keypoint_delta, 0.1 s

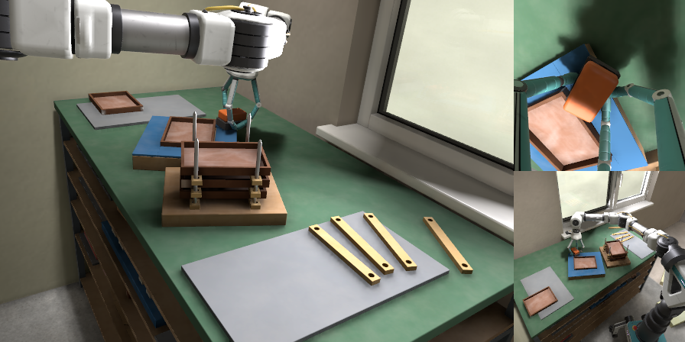R -31 434 1171, -10 99 4, 56 9 -82, 36, tips 0 -42 199, 6 15 194, -4 15 194. Base. Camera 1290, 4 44 90, 100 -8 0

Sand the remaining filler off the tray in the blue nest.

R515500495508500488491498513t500533492i486480492m513480492 B500500501
